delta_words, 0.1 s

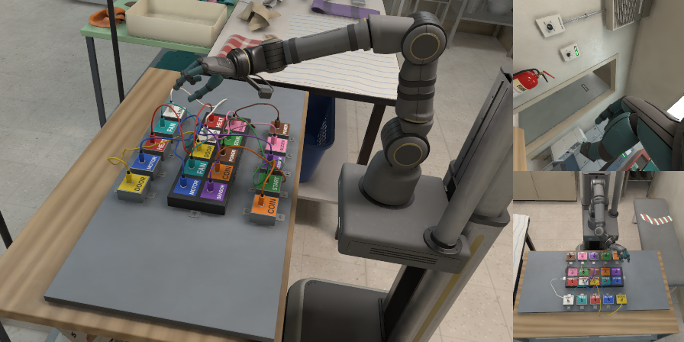R -107 454 793, -71 64 -28, -50 -74 -45, 23, tips 13 15 104, 13 64 105, 6 36 62. Base. Camera 780, 6 63 77, 100 -9 0

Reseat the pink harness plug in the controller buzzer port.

R right 11 down 58 away 58 tipaway 7 cw 4 tipright 13t500500500i500500500m500500500 B500500500
